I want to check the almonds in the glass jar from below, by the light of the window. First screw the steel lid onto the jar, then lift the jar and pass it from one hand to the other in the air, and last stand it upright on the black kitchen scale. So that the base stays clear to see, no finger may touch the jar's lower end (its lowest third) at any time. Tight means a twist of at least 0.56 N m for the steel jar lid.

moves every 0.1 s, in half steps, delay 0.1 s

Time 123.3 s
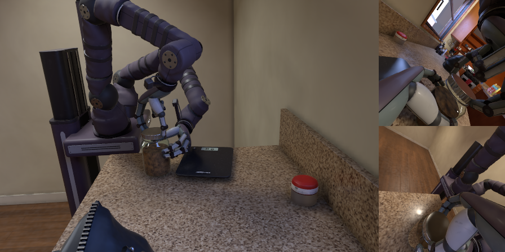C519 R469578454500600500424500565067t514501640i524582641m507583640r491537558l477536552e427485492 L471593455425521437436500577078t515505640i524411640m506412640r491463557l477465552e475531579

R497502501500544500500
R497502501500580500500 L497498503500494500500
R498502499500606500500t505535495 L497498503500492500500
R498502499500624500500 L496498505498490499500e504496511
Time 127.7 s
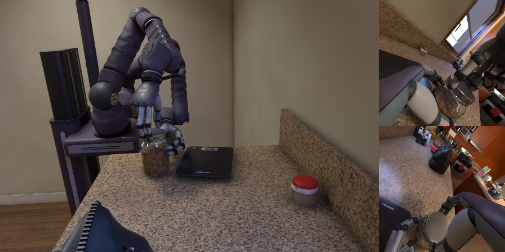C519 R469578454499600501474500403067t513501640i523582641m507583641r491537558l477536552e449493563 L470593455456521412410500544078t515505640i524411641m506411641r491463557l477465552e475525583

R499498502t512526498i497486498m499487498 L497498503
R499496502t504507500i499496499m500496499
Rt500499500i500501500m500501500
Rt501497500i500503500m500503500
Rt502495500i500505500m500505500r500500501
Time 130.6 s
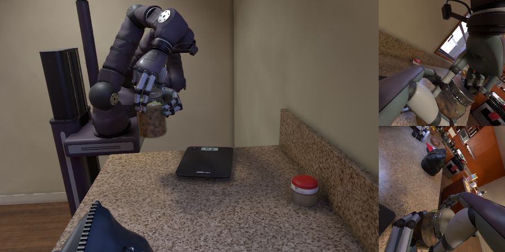C519 R469555453475597504472497404106t515481639i524602641m507602641r491532570l478532562e448490560 L470561456458521412410500543078t515505640i523412641m505412641r491463557l477465552e466506594

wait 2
Rt500505500i500495500m500496500
R497500503
Rt500505500i500495500m500496500
Rt500505500i500495500m500495500
Rt500505500i500495500m500495500
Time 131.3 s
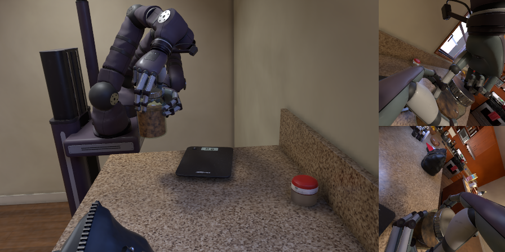C519 R469555453475597504472497404096t515487640i523597641m506598641r491532570l478532562e448490560 L470561456458521412410500543078t515505640i523412641m505412641r491463557l477465552e466506594

Rt500504500i500495500m500495500
Rt500504500i500495500m500495500
Rt500499500i500495500m500495500
Ri501500500m500495500
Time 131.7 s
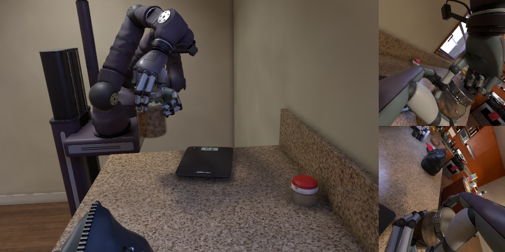C519 R469556454475597504472497404083t515492640i524591641m506591641r491532570l478532562e448490560 L469561456458521412410500543078t515505640i523412641m505412641r491463557l477465552e466506594

Rm500495500
Rt500506501i500497500m500498499
Rt500520501i499490499m500492498r500501497l500500498
Rt501533501i498484499m500485497r500500496l500500497
Rt501536499i498482498m500482496r500500496
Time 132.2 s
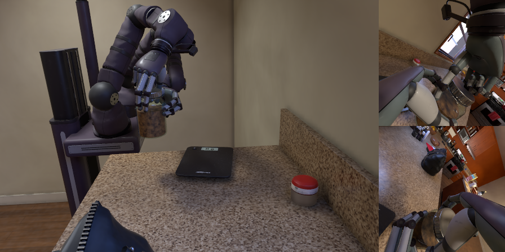C519 R469556453475597504472497404080t515493640i524588640m506588640r491532568l478532561e448490560 L470561456458521412410500543078t515505640i523412641m505412641r491463557l477465552e466506594

Rt501536498i498481498m500481496r500501496l500501497
Rr500501496l500501497
Rr500501497l500501497
Rr500501497l500501497
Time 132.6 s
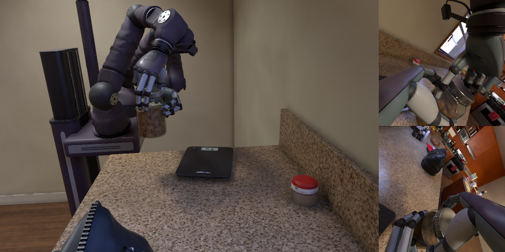C519 R469556454475597505472497404079t515494640i524588640m506587640r491533563l478533557e448490560 L469561456458521412410500543078t515505640i523412641m505412641r491463557l477465552e466506594

L498498504t501482501i500509499m501510498
Rr500501497l500501497 Lt499500500i500500501m500501500
Lt500502500i500498500m500498500
Rr500501498l500501498 Lt501503500i500496500m500496500
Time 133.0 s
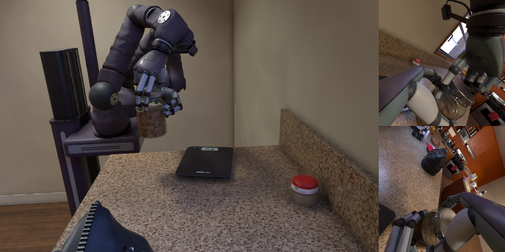C519 R469556454475597505472497404079t515494640i524588640m506587640r491535559l478534553e448490560 L470561456458521411410500543082t513508640i523410641m505411641r491463557l477465552e466506594

L498498505t501509500i500489499m500488499r500502503l500501502
Rt501535499r500502499l499501499 Lt502517497i500481500m500480500r500502506l501503506
L502500514t501513498m501485500r500502506l501503507
L511498529r500501507l501502506
